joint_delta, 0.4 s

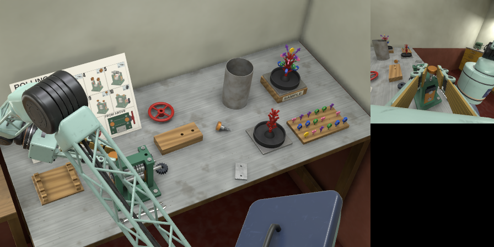R joints 70 48 94 -37 105 158, 47 -608 207, -82 52 -26, 54 84 0, 32. Torso joints 33. Base. Camera 411 469 1611, -34 -58 -74, -88 47 4

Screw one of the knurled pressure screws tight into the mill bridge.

R500505500501495504469 B500500500
